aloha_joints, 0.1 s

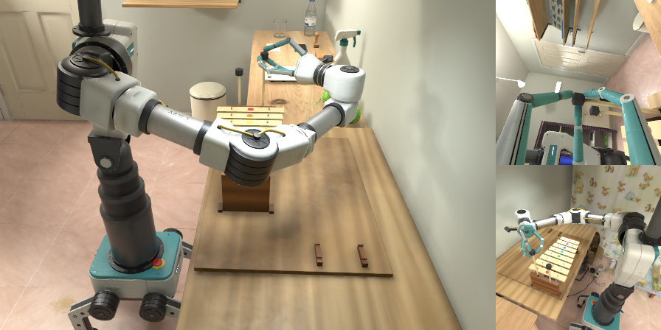R joints 81 21 -81 75 -17 82 -71, 452 159 299, -71 71 -2, -23 -26 -94, 22, tips 0 -17 199, 16 9 199, -15 8 199. Torso joints 252. Base. Camera 433 -977 699, -2 82 -57, 100 3 0
[1.413, 0.369, -1.419, 1.313, -0.290, 1.431, -1.238, 0.12, 0.000, -0.017, 0.199, 0.016, 0.009, 0.199, -0.015, 0.008, 0.199, 0.252, 0.000, 0.000, 0.000]

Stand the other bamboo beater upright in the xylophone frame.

[1.407, 0.371, -1.420, 1.320, -0.298, 1.425, -1.244, 0.04, 0.000, -0.010, 0.197, 0.006, 0.002, 0.196, -0.008, 0.003, 0.196, 0.252, 0.000, 0.000, -0.001]
